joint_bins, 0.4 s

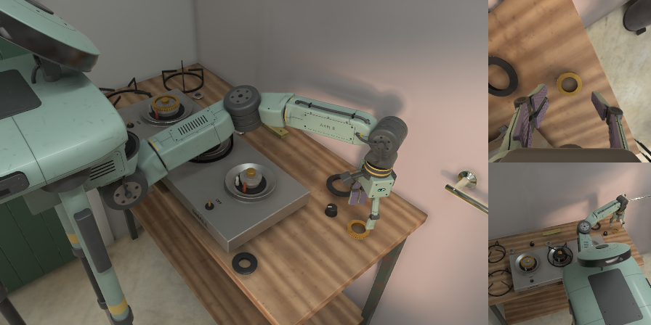R joints 4 106 90 68 -106 -96 -43, 705 -387 78, -1 1 -100, -50 -87 0, 76. Torso joints 609. Base. Camera 25 -737 840, 47 59 -65, 79 -62 1

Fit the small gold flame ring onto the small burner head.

127 120 130 132 134 134 126 162 128 128 128 128
